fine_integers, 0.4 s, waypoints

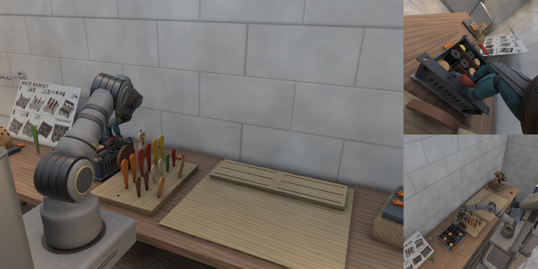R 549 264 132, 3 -2 -100, 9 100 -2, 0, tips 13 34 103, 18 43 104, 4 41 103. Base. Camera -414 -556 657, 84 38 -38, 42 -91 1
54860,26394,13217,1417,31057,-274,0,1287,3398,10280,1756,4315,10408,404,4113,10339,0,0,0

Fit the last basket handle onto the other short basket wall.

54888,26289,12218,1901,30754,-325,0,1397,3896,10131,1715,3867,10226,419,3955,10255,-4,-24,1
